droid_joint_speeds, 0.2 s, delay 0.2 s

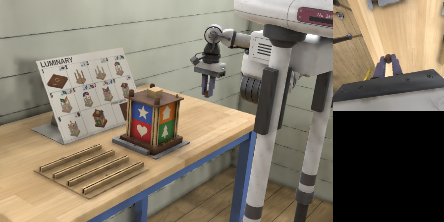R joints 91 95 -79 125 -80 96 -62, 583 -179 995, 1 0 -100, 99 12 1, 18. Torso joints 653. Base. Camera -470 1175 1509, 64 -69 -33, -71 -70 7

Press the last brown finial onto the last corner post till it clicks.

[-0.41, 0.21, 0.20, 0.20, 0.30, -0.04, 0.66, 1.00, 0.000, 0.000, 0.000, 0.00]
